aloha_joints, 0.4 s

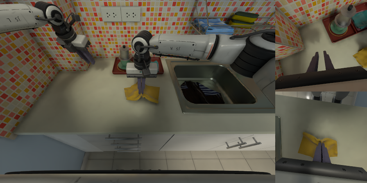R joints 93 12 -97 80 -85 84 68, 489 -18 59, -1 0 -100, 1 100 0, 2. L joints 110 38 -117 69 -74 63 13, 654 278 135, 33 -9 -94, -25 -97 1, 22. Torso joints 406. Base. Head 0 50. Camera 147 0 470, 64 0 -77, 0 -100 0
[1.918, 0.661, -2.036, 1.207, -1.298, 1.104, 0.234, 0.17, 1.632, 0.206, -1.698, 1.390, -1.488, 1.474, 1.190, 0.02, 0.406, 0.000, 0.000, 0.000, 0.001, 0.879]

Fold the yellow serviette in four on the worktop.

[1.918, 0.661, -2.037, 1.207, -1.298, 1.104, 0.234, 0.17, 1.675, 0.185, -1.647, 1.290, -1.389, 1.583, 1.113, 0.02, 0.406, 0.000, 0.000, 0.000, 0.001, 0.879]
